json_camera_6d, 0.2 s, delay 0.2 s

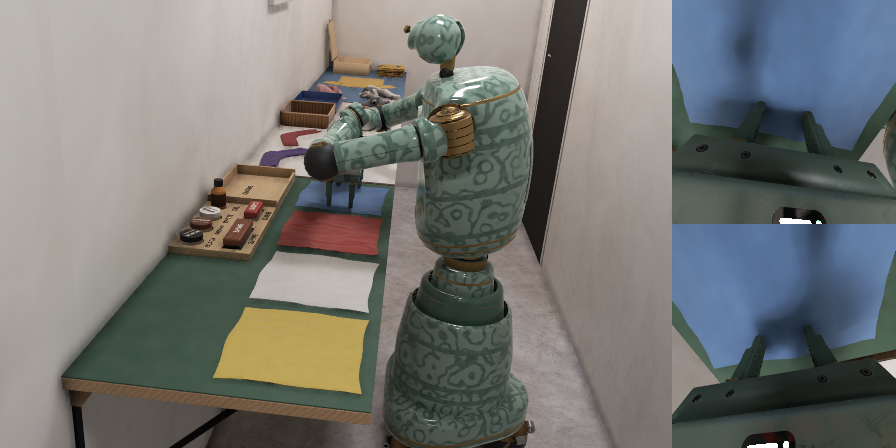R 40 -128 2124, -7 93 36, -98 -12 13, 54. L 11 -62 1970, -4 93 37, 98 10 -14, 52. Base. Camera 674, 6 -93 -36
{"right": {"position": [0.040, -0.128, 2.124], "rotation": [-0.168, 0.340, -0.925, -0.983, -0.125, 0.133], "gripper": 0.054}, "left": {"position": [0.011, -0.062, 1.970], "rotation": [0.169, -0.356, 0.919, 0.985, 0.102, -0.142], "gripper": 0.052}, "base": [0.000, 0.000, 0.000]}

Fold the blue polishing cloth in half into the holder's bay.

{"right": {"position": [0.040, -0.126, 2.124], "rotation": [-0.168, 0.341, -0.925, -0.983, -0.124, 0.133], "gripper": 0.054}, "left": {"position": [0.011, -0.061, 1.970], "rotation": [0.169, -0.356, 0.919, 0.985, 0.103, -0.141], "gripper": 0.052}, "base": [0.000, 0.000, 0.000]}
